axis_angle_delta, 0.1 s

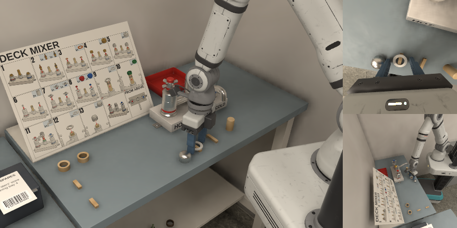R 361 251 18, 0 0 -100, 66 -75 0, 54. Camera -453 610 725, 78 -27 -57, -29 -95 4

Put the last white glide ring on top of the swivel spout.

position: 0.0 0.0 0.0; gripper: 3.2
